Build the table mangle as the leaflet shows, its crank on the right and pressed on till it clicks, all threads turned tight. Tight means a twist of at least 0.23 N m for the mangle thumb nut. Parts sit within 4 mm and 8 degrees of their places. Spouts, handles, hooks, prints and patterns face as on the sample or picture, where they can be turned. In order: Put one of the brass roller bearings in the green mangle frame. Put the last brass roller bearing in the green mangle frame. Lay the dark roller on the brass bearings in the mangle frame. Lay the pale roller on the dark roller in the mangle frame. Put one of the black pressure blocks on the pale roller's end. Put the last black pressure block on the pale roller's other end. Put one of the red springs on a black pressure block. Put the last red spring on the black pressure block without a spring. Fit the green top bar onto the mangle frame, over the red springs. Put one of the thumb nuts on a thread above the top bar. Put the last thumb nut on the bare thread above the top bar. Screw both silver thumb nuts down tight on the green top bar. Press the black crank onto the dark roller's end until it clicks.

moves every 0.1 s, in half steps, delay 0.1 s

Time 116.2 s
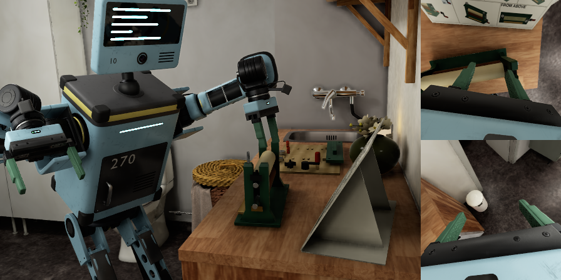C512 R419562454546571446424500435110e325556498 L542570546518597486438500421062e545531629

L539540538508536507500
L539540538509536505500
L539540538511536506500
L541538539511536506500
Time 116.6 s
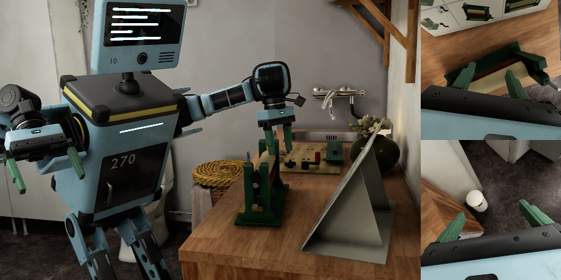C512 R419562454546571446424500435110e325556498 L551579554509599488419500441062e549538637

L541538539511534504500
L541538539509534503500e504512518
L538536535509532503500e505512517
L532528529508528501500
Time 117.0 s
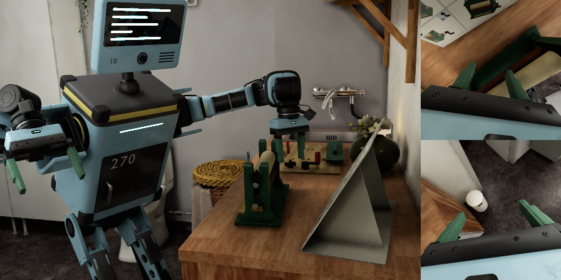C512 R419562454546571446424500435110e325556498 L560587563502600495407500464062e550542642

L522522521506520500500
L513512511504512500500
L507506505
hold
